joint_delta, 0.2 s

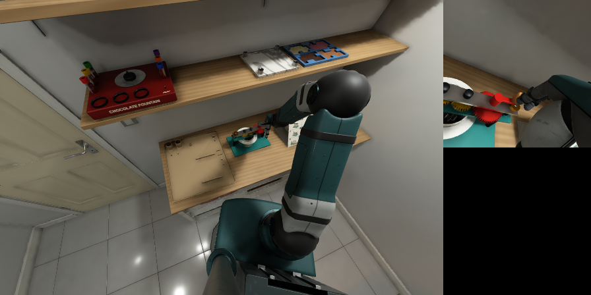R joints 0 35 115 -6 0, 611 13 271, 0 0 -100, 100 0 0, 96, tips 15 -12 123, 21 104 125, 4 106 125. Torso joints 886. Base. Head 10 58. Camera 8 185 963, 52 9 -85, 17 -99 0

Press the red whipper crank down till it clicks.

done
